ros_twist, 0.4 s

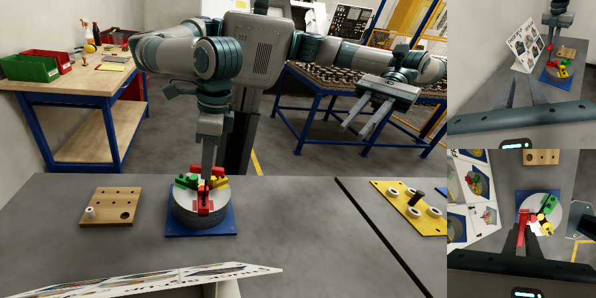R 746 -90 228, 0 0 -100, -100 -5 0, 17. L 658 247 352, 61 -57 -54, -68 -73 0, 32. Base. Camera 1147 -49 567, -83 -2 -56, -10 99 12

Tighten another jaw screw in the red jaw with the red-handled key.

right_twist: {linear: {x: 0.001, y: 0.001, z: 0.024}, angular: {x: -0.01, y: 0.00, z: 0.43}}
right_gripper: {position: 0.000}
left_twist: {linear: {x: 0.001, y: 0.000, z: 0.000}, angular: {x: 0.00, y: 0.00, z: 0.00}}
left_gripper: {position: 0.032}
cmd_vel: {linear: {x: 0.000, y: 0.000}, angular: {z: 0.000}}
